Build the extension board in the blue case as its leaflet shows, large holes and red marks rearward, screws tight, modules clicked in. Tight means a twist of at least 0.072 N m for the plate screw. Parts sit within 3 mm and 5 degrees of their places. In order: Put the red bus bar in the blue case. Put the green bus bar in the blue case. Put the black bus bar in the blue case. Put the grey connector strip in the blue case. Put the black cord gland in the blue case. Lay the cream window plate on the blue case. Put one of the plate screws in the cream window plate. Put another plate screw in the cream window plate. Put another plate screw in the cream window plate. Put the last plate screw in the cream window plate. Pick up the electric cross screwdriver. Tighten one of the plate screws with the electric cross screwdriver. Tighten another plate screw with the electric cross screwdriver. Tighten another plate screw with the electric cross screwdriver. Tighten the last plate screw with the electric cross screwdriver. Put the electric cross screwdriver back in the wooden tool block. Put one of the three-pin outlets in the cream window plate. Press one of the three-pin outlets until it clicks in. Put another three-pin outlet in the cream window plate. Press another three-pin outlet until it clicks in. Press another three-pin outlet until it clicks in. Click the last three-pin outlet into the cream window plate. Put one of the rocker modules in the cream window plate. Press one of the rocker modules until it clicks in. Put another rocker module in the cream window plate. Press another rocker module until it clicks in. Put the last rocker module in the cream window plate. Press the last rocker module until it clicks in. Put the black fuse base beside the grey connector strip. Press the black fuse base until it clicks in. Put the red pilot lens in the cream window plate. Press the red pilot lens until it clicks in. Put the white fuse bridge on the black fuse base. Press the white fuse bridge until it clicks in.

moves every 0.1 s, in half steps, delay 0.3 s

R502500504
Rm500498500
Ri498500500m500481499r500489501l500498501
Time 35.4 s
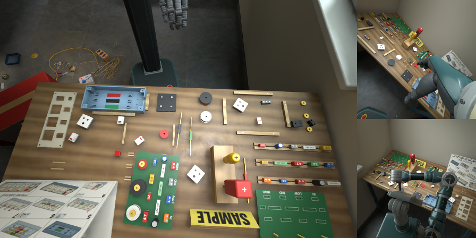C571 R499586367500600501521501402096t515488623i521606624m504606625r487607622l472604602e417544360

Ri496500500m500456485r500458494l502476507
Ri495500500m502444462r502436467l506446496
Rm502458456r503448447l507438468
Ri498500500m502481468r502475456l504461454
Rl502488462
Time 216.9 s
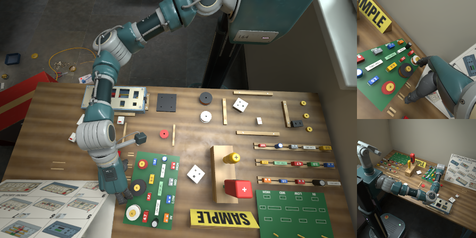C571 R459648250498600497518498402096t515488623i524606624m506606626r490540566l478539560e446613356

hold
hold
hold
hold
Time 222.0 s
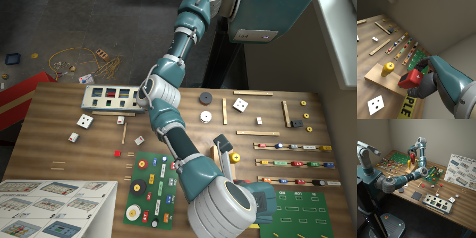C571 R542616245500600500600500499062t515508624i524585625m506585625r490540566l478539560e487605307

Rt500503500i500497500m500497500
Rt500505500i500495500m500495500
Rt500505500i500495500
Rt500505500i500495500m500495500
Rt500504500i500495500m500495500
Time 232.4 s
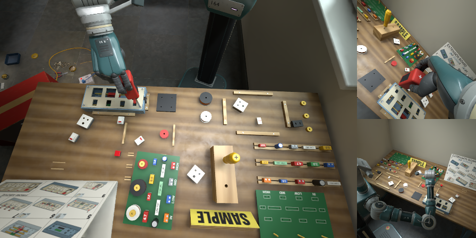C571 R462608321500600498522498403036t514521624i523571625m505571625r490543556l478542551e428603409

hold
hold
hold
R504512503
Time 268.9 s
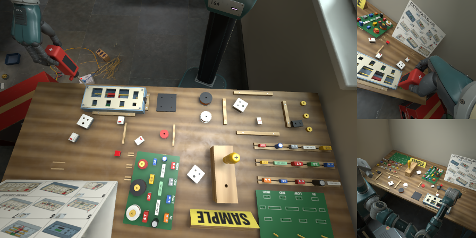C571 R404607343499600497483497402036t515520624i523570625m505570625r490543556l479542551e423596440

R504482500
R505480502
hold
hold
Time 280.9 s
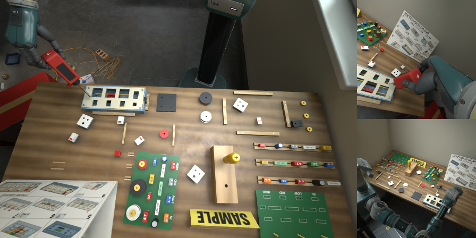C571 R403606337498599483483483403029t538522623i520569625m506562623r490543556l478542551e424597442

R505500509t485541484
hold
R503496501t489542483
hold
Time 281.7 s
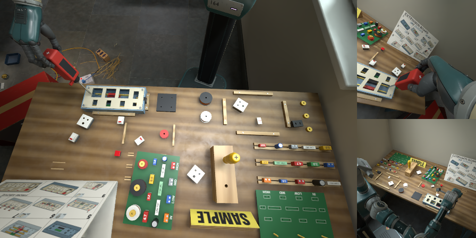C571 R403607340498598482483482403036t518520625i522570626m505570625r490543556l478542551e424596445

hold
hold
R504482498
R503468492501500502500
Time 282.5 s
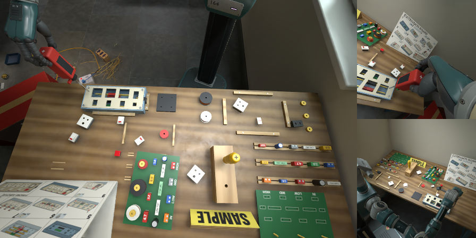C571 R403603338496598483483483403036t513520625i523570625m505571626r490543556l478542551e423596440

R507504447506502512500
R506512472504502507500t505543483
R503510492502500504500
R502502499
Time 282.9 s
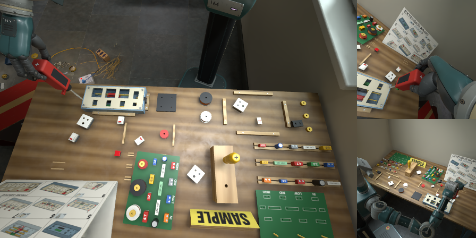C571 R403603324486598490483487402036t513520625i523570625m505571626r490543556l478542551e424598423

hold
hold
hold
hold
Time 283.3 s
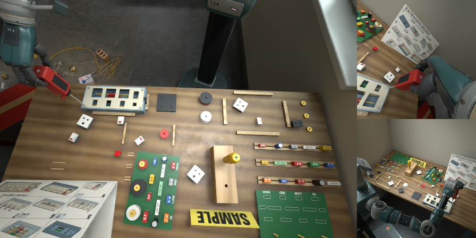C571 R403604323485598491483488402036t513520625i523570625m505571626r490543556l478542551e424598422

hold
R505504497t506543483i498479493
R504512495
R505518497
R504516500
hold
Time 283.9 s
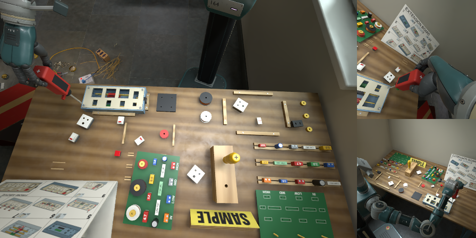C571 R403606322485598491483488402036t514519625i523570625m505571625r490543556l478542551e424599422

R503510501
hold
hold
hold
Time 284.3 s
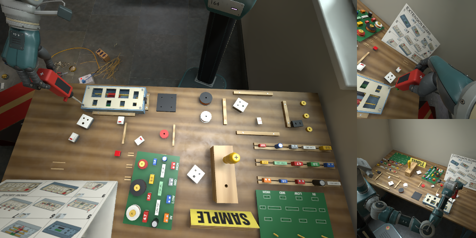C571 R404607322484598490483487402036t514519625i523570625m505571625r490543556l478542551e424600422

hold
hold
hold
hold
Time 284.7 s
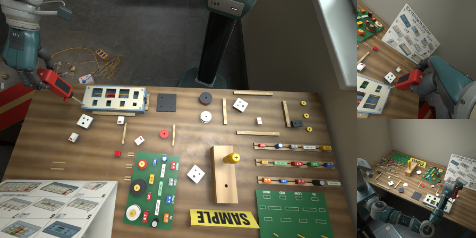C571 R404607322484598490483487402036t514519625i523570625m505571625r490543556l478542551e424600422

R503510501
R503512501
hold
hold
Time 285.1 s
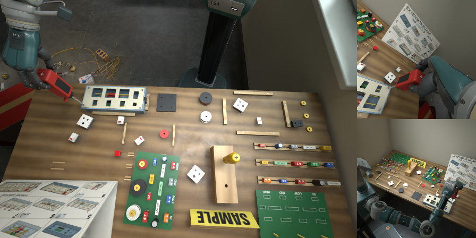C571 R404607322484598490483487402036t514519625i523570625m505571625r490543556l478542551e424600422

hold
hold
R503512501
hold
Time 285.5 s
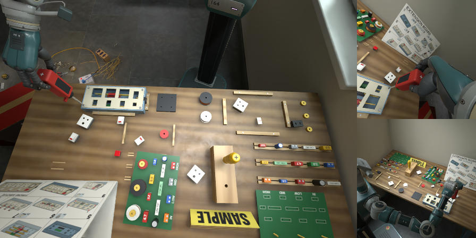C571 R404607322484598490483487402036t514519625i523570625m505571625r490543556l478542551e424600422

hold
R501512502
hold
hold
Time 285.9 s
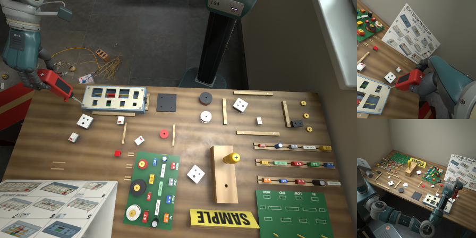C571 R404607322484598490483487402036t514519625i523570625m505571625r490543556l478542551e424600422

R503512501
hold
R503512501
hold
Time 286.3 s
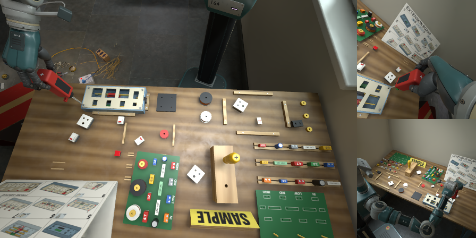C571 R403607322484598490483487402036t514519625i523570625m505571625r490543556l478542551e424600422

hold
R503512501
hold
R503512501
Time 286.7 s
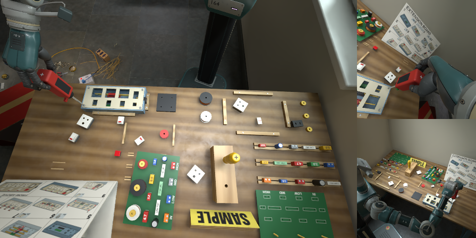C571 R403608322484598490483487402036t514519625i523570625m505571625r490543556l478542551e424600422

hold
hold
R503514501
hold
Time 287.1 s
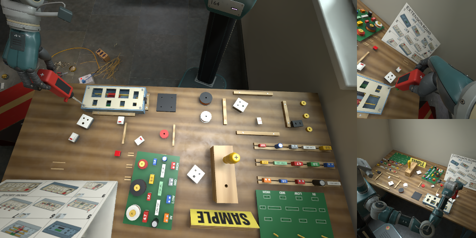C571 R403608322484598490483487402036t514519625i523570625m505571625r490543556l478542551e424600422

hold
hold
hold
hold
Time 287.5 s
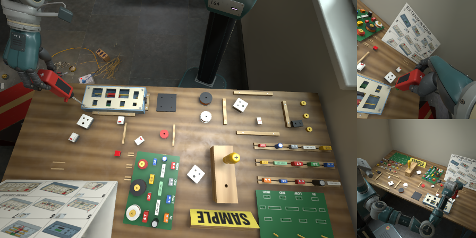C571 R404608322484598490483487402036t514519624i523570625m505571625r490543556l478542551e424600422

hold
hold
hold
Rt512543484m500477491
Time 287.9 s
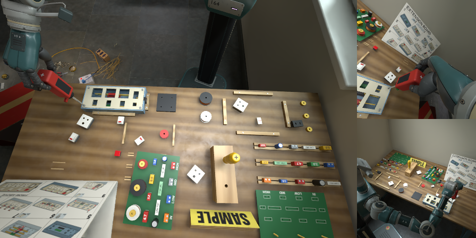C571 R404608322484598490483487402036t512519624i523569625m505571625r490543556l478542551e424600422

R501510502t515543484
hold
Rt515544483m498476490
hold
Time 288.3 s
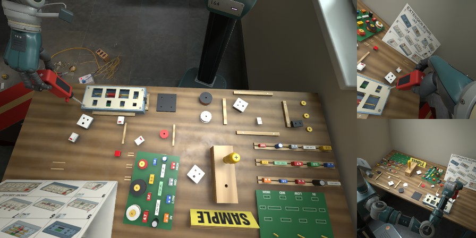C571 R403608322484598489484487402035t508519624i523568625m507572625r490543556l478542551e424600423

Rt517544483
hold
Rt519544483
hold
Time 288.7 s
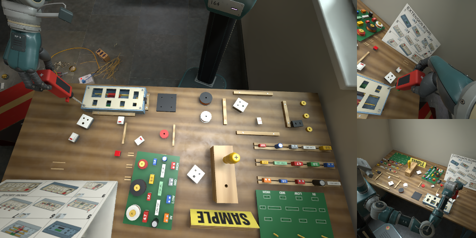C571 R403608322484598489484487402035t507519624i524567625m508572625r490543556l478542551e424600423

Rt522545482i497483495m497476490
hold
Rt524546482m497475490
hold
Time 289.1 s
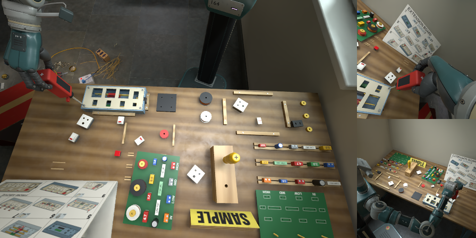C571 R404608322484598489486487402035t506519624i524566624m508571625r490543556l478542551e424600423

hold
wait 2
R501504502502492499500t524543483i497484495m496478491
R501500502502478499500t523535489i498488497m496481494
R501498502502472499500t519530492i498491497m497485495
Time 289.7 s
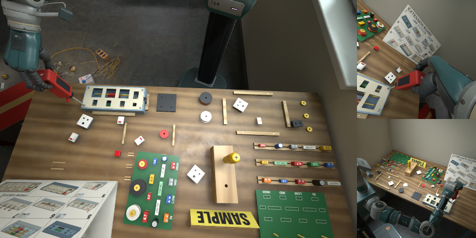C571 R404608322484598489486487402035t507519624i523566625m509571625r490543556l478542551e424600423

R501498502500472500500t516526494i499493498m499488497
R503498501500472500500t512523495i499493498m499490497
R504496500500474500500t510520496i499493498e501494493
R506494499500480500500t507518497m500491498
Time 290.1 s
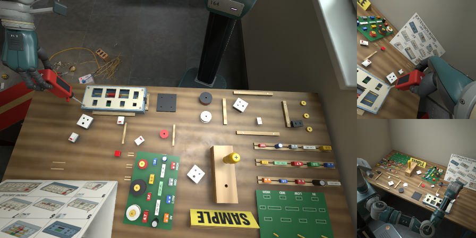C571 R403608322487598487507488401037t514518625i523569625m506571625r490543556l478542551e424600422

R504492500500488500500t505517497i499492499m500493498
R504490503t503516497
R504488503t502516497i500493498m500494498
R504488503t501515497i500493498
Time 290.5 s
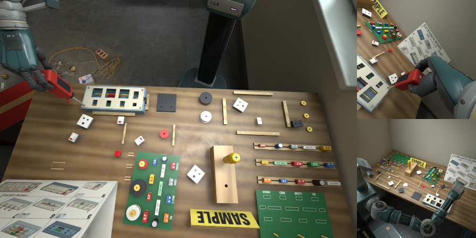C571 R403607321489598486523488403038t519518625i523570626m506570625r490543556l478542551e425599420

R504488503498506501500
Rt500514498
R503492501
Rt500514498
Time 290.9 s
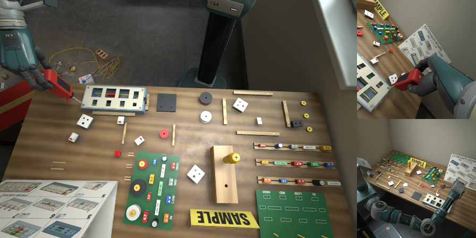C571 R403607321489598486521488403038t519518625i523571626m506570625r490543556l478542551e425599420

Rt500514498m500494498
Rt499514498i500494499
hold
hold
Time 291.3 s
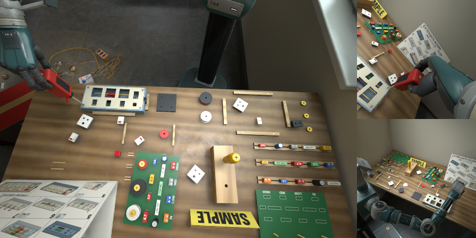C571 R403606321489598486520488403038t518517625i523570625m506570626r490543556l478542551e425598420

R504496503
hold
hold
hold
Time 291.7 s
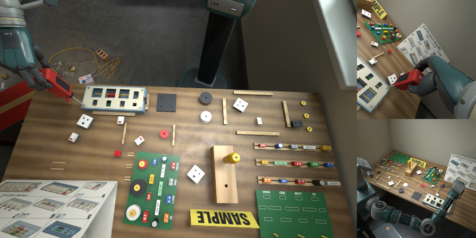C571 R403606321489598485520488403038t518518625i524570626m506570625r490543556l478542551e425598420

Rt498514498
hold
hold
R504482503t499525495i499490498m499490497r500499501l500500501
